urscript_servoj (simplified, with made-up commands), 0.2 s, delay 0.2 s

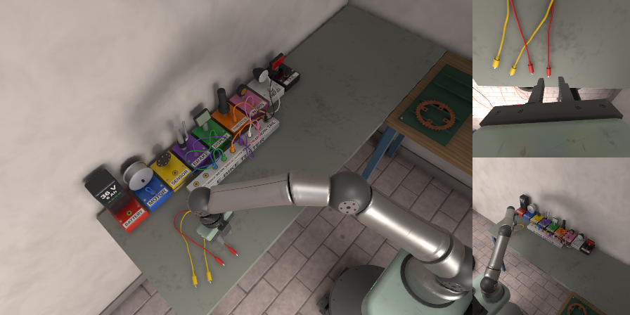R joints -18 53 26 61 -15 80 33, 569 334 104, -20 -3 -98, 13 -99 0, 28. Torso joints 512. Camera 277 479 1117, 39 -32 -86, -72 -69 -7
servoj([-0.3150, 0.9305, 0.4542, 1.0639, -0.2704, 1.3932, 0.5771])
rq_move(190)
set_torso([0.512])

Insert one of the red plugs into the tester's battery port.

servoj([-0.4382, 1.2031, 0.4577, 0.7001, -0.1934, 1.6304, 0.6364])
